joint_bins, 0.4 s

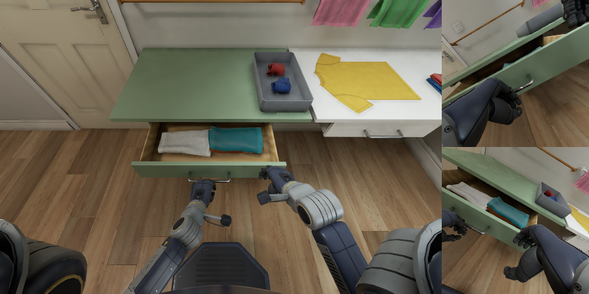R joints -40 -29 25 133 7 -64 25, 339 -145 809, 7 20 -98, 100 0 7, 57, tips 15 11 124, 21 82 125, 4 83 125, -12 83 121, -28 85 109. L joints -12 -26 -20 103 -47 -28 60, 366 32 700, 33 -22 -92, -94 0 -33, 2, tips 15 -38 124, 21 -56 126, 4 -55 125, -13 -57 121, -27 -58 109. Torso joints 530. Base. Head 0 55. Camera 102 0 1380, 57 0 -82, 0 -100 0

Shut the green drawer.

128 128 128 128 128 128 128 151 128 128 128 128 128 128 128 128 128 128 128 128 128 128 128 124 151 138 115 152 126 111 14 128 128 128 128 128 128 128 127 128 128 128 128 128 128 128 128 128 128 128 128 128
